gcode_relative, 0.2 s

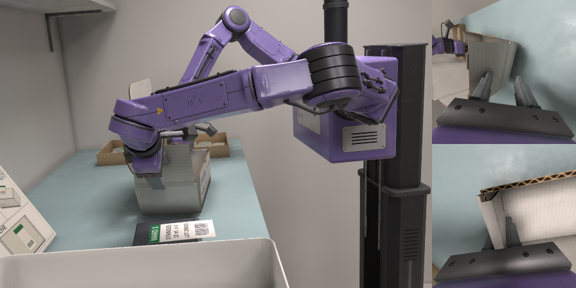R 472 -96 24, 1 0 -100, 18 98 0, 13. L 532 233 130, -12 -72 -68, 12 67 -73, 48. Base. Camera 483 1153 391, -8 -97 -22, -99 10 -7

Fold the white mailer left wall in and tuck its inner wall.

T1 G91 G1 X0.0 Y0.0 Z0.0 A0.0 B0.0 C0.0 S0.2
T2 G91 G1 X-6.1 Y-36.1 Z-1.2 A1.1 B-0.3 C0.0 S74.9
